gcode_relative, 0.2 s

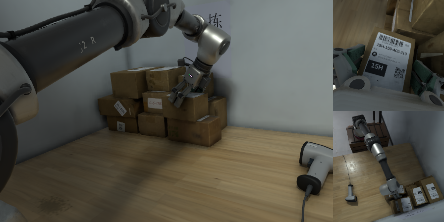R 1045 118 903, 4 57 -82, 100 -8 -1, 112. Camera 215 -380 1115, 79 55 -25, 55 -83 -8

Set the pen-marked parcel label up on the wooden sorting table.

G91 G1 X-0.9 Y0.2 Z0.1
